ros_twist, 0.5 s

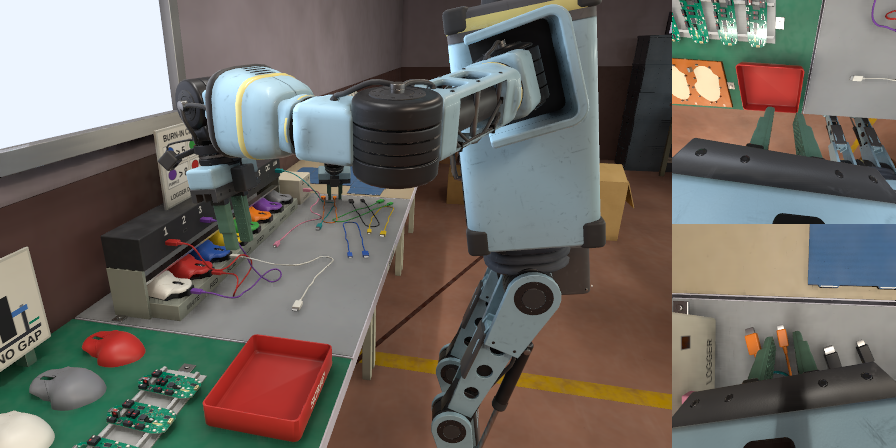R 508 -542 15, 10 -39 -91, -96 -26 1, 26. L 406 443 247, -14 2 -99, -17 -99 0, 28. Base. Camera 83 1078 526, 24 -91 -35, -97 -25 -1

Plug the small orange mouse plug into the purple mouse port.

right_twist: {linear: {x: 0.000, y: -0.001, z: 0.000}, angular: {x: 0.00, y: -0.01, z: 0.00}}
right_gripper: {position: 0.002}
left_twist: {linear: {x: 0.000, y: 0.000, z: 0.000}, angular: {x: 0.00, y: 0.00, z: 0.00}}
left_gripper: {position: 0.028}
cmd_vel: {linear: {x: 0.000, y: 0.000}, angular: {z: 0.000}}
